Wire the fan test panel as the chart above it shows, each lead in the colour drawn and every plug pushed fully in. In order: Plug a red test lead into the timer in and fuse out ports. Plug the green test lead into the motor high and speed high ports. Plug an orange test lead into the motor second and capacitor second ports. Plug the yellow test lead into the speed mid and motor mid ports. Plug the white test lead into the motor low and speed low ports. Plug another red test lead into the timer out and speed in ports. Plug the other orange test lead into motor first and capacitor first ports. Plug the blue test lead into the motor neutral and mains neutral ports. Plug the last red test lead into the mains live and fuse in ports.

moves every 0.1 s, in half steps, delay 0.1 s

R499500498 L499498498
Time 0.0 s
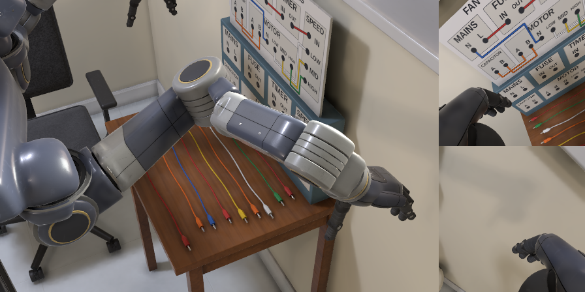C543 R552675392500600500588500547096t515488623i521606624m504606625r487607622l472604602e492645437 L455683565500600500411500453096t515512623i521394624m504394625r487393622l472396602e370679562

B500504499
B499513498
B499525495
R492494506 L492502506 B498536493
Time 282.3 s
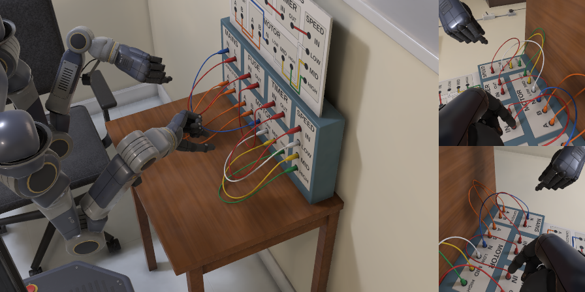C543 R488729499583550523473500596019t515524625i515570626m506544574r491540566l479539560e413763459 L457729567573550547446500584019t515476624i515429626m506456574r490460566l478461560e378764539

hold
R498500499
hold
hold
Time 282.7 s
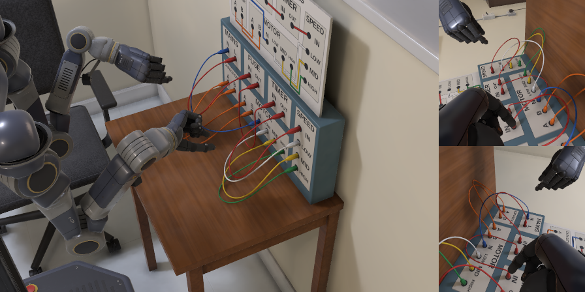C543 R488729499583550523473500596019t515524625i515570626m506544574r491540566l479539560e413763459 L457729567573550547446500584019t515476624i515429626m506456574r490460566l478461560e378764539

done
